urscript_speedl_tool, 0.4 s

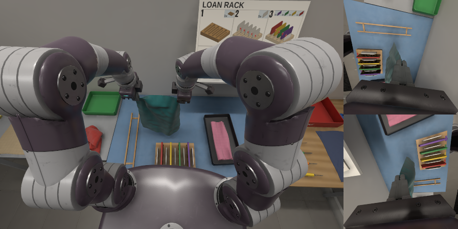R 45 512 403, -2 98 21, -8 21 -97, 2. L -157 514 418, 1 98 21, 9 -21 97, 2. Base. Head 5 57. Camera 1675, 0 84 54, 100 0 0

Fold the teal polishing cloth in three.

speedl(in_tool([0.000, 0.000, 0.000, 0.00, 0.00, 0.00]), a=5) # right
rq_move(255) # right
speedl(in_tool([0.000, 0.000, 0.000, 0.00, 0.00, 0.00]), a=5) # left
rq_move(253) # left
set_base([0.000, 0.000, 0.000])
set_head([0.00, 0.00])
